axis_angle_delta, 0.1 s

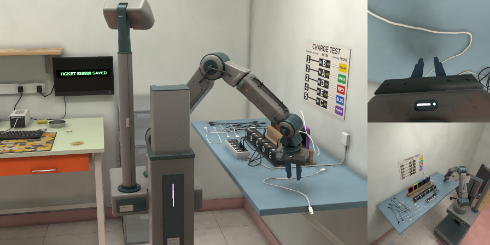R -206 -467 38, 22 -22 -95, 71 70 0, 27. Base. Camera -1716 241 670, 95 -18 -25, -18 -98 0

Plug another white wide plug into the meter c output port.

position: -0.5 -1.1 1.6; rotation: -0.70 -0.72 0.00 3.6
base: 0.0 0.0 0.0
